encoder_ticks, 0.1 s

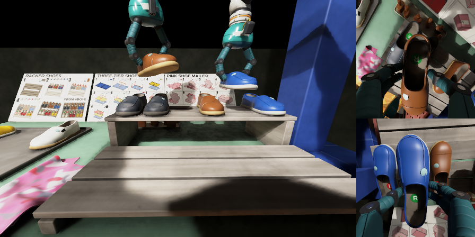R joints 135 50 -106 58 -59 88 120, 640 -186 228, 0 1 -100, -1 100 1, 48, tips 0 -33 146, 12 32 146, -12 31 146. L joints 124 46 -67 74 -87 102 0, 597 82 270, 13 1 -99, 54 -84 7, 48, tips 0 33 145, 12 -32 146, -12 -34 147. Torso joints 389. Base. Head 0 15. Camera 190 0 202, 97 0 -26, 0 -100 0
3589,2620,844,2705,1373,3044,3417,48,0,-33,146,12,32,146,-12,31,146,3459,2571,1288,2891,1058,3206,2045,48,0,33,145,12,-32,146,-12,-34,147,389,0,0,2048,2048,2219

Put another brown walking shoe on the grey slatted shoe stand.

3590,2620,844,2705,1374,3044,3417,33,0,-7,138,12,11,141,-12,11,140,3504,2460,1276,2749,1025,3192,1811,33,0,7,137,12,-12,141,-12,-13,141,389,0,0,2048,2048,2219
